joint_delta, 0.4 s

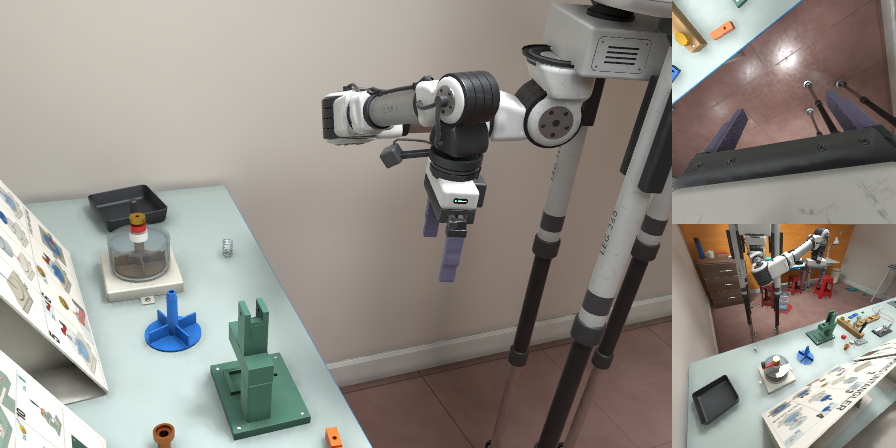R joints 1 84 -66 117 95 -114 116, 489 334 259, 0 0 -100, 0 -100 0, 110. Torso joints 638. Base. Camera 728 1145 743, -10 -87 -48, -99 6 8

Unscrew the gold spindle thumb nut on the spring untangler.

R499500500499500500501500 B605461596
